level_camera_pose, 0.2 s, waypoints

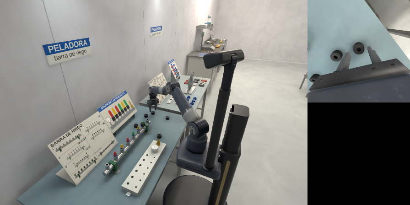R -16 876 1482, -1 100 1, 82 1 57, 54. Base. Camera 925, 0 47 88, 100 1 0
R496719620499600501582501557054 B500500500

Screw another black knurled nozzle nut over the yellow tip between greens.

R496723620 B500499500
